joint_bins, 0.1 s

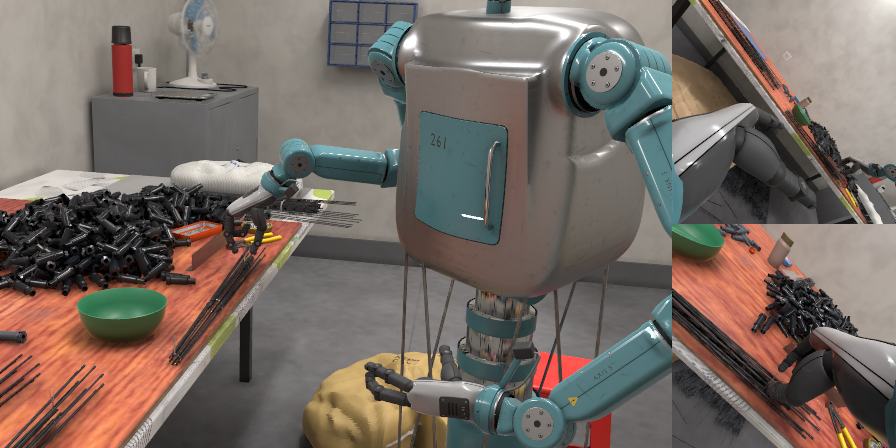R joints -31 14 39 126 21 -62 21, 254 -498 61, 1 1 -100, 77 -64 0, 12, tips 15 28 124, 15 66 125, 6 44 74. L joints 19 47 -68 80 2 48 126, 318 112 61, -28 -96 8, -94 29 17, 96, tips 15 12 123, 21 -106 124, 4 -106 125. Torso joints 280. Camera 1037 902 553, -57 -78 -26, -81 58 4

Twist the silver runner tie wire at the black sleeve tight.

128 128 124 130 118 124 143 33 128 128 128 128 128 128 128 128 128 128 128 128 129 128 128 128 255 128 128 128 128 128 128 128 128 128 128
